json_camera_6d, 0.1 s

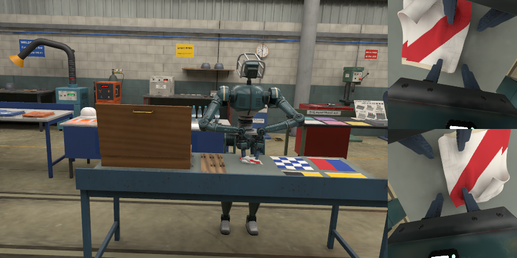R 390 219 2261, 11 99 13, 3 13 -99, 46. L 484 222 2257, -17 98 11, -2 -11 99, 46. Base. Camera 663, 3 -98 -20
{"right": {"position": [0.390, 0.219, 2.261], "rotation": [0.994, -0.109, 0.019, 0.033, 0.129, -0.991], "gripper": 0.046}, "left": {"position": [0.484, 0.222, 2.257], "rotation": [-0.985, -0.166, -0.040, -0.021, -0.112, 0.993], "gripper": 0.046}, "base": [0.000, 0.000, 0.000]}

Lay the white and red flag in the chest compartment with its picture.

{"right": {"position": [0.391, 0.222, 2.256], "rotation": [0.993, -0.112, 0.019, 0.032, 0.121, -0.992], "gripper": 0.032}, "left": {"position": [0.484, 0.224, 2.252], "rotation": [-0.985, -0.167, -0.040, -0.021, -0.113, 0.993], "gripper": 0.033}, "base": [0.000, 0.000, 0.000]}
